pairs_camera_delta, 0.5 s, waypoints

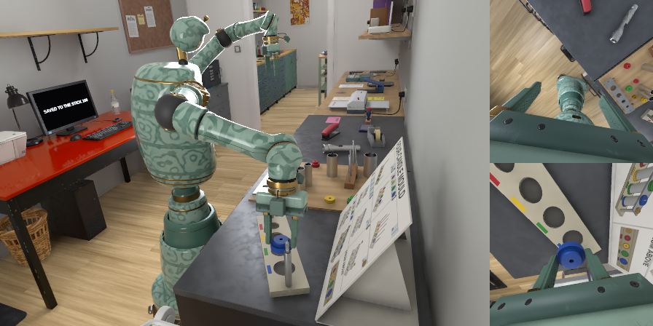R 86 183 778, 1 97 22, 93 7 -35, 50. L 125 -417 1497, 8 92 38, 24 35 -90, 110. Base. Camera 569, -8 -92 -38

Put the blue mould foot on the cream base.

R: position x=+1 y=+31 z=+2 rotation rx=-0.1 ry=-0.5 rz=-0.1 grip=-10 | L: position x=+0 y=+0 z=+0
